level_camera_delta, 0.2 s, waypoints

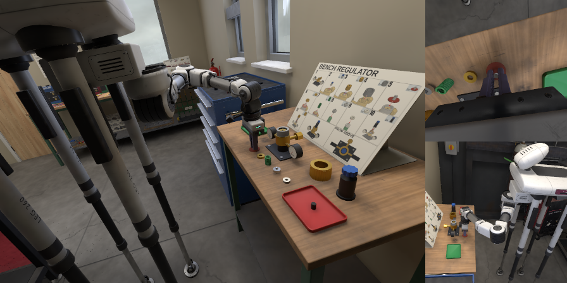R 101 411 707, 0 100 1, -21 -1 98, 10. Base. Camera 1282, -8 46 89, 99 17 0

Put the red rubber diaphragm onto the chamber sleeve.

R500493500500500500490 B500500500
